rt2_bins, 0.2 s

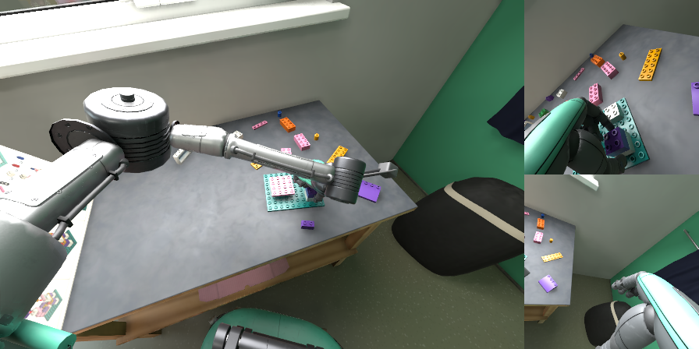R 396 -339 377, 0 0 -100, 100 0 0, 96, tips 15 -12 123, 21 106 124, 4 106 125, -13 107 122, -28 104 102. L 496 -35 42, 2 1 -100, -92 -39 -2, 23, tips 15 -20 124, 15 -73 125, 7 -43 73, -10 -40 64, -22 -39 57. Base. Head 12 40. Camera 175 18 507, 59 16 -79, 20 -98 -5

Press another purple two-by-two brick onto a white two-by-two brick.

0 128 128 128 128 128 128 0 128 128 128 128 128 128 128 128 128 128 128 128 128 128 128 129 131 142 128 128 128 185 128 129 128 128 127 128 128 128 128 128 128 128 128 128 129 128 128 128 128 128
